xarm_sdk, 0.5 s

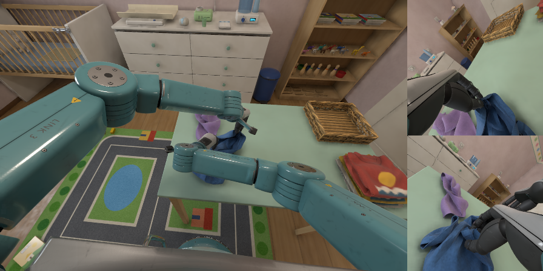R 485 15 830, 20 -12 -97, 84 -49 24, 22, tips 15 29 124, 21 65 125, 4 66 125. L 552 -98 895, 0 0 -100, -88 48 0, 0, tips 15 -39 125, 22 -53 126, 5 -50 125. Base. Camera 136 6 1376, 61 5 -79, 9 -100 0
right.set_servo_cartesian([485.0, 15.0, 830.3, 166.3, 0.0, 59.6])
right.set_gripper_position(193)
right.move_thumb(15.5, 28.6, 124.4)
right.move_index(20.8, 65.1, 125.2)
right.move_middle(4.0, 65.9, 124.9)
left.set_servo_cartesian([551.7, -97.6, 894.7, -179.9, 0.2, -118.7])
left.set_gripper_position(0)
left.move_thumb(14.8, -39.5, 125.2)
left.move_index(22.2, -53.0, 125.9)
left.move_middle(4.5, -50.4, 125.5)
base.move(0.0, 0.0, 0.0)

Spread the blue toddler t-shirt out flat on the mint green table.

right.set_servo_cartesian([483.5, 16.3, 829.3, 165.8, -0.2, 59.6])
right.set_gripper_position(63)
right.move_thumb(15.6, 36.9, 124.5)
right.move_index(20.8, 56.5, 125.3)
right.move_middle(4.1, 58.5, 125.0)
left.set_servo_cartesian([551.7, -97.6, 894.8, -179.9, 0.2, -118.7])
left.move_thumb(17.5, -60.8, 116.8)
left.move_index(20.1, -39.6, 120.2)
left.move_middle(4.9, -43.2, 121.9)
